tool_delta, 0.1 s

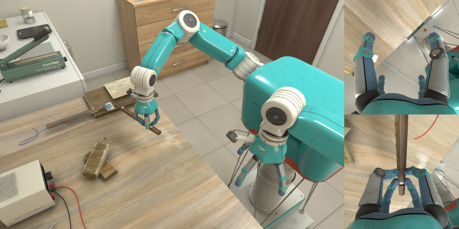R -104 678 701, -1 100 0, 100 1 7, 19, tips 0 -15 122, 16 0 123, 0 17 123, -17 0 122. L 223 543 382, 0 100 -1, -51 1 86, 126, tips 0 73 123, 73 0 123, 0 -73 123, -73 0 123. Camera 797, -1 67 74, 100 1 0

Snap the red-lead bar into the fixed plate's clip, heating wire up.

R541481500499501537485t500526481i462500468m500464470r535500471 L500500500
